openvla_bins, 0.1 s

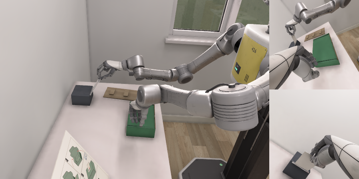R -198 -73 1277, -64 65 41, -77 -54 -33, 0, tips 18 46 132, 25 59 134, 6 61 133, -11 46 63. L 24 153 1010, -2 89 46, 36 43 -83, 18, tips 16 -34 134, 25 -68 135, 7 -67 135, -11 -68 132. Base. Camera 1598, 6 -85 -53

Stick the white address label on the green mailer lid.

129 127 127 128 128 128 0 128 128 128 128 128 128 128 128 128 128 128 127 128 128 128 128 128 128 43 128 128 128 128 128 128 128 128 128 128 128 128 128 128 128
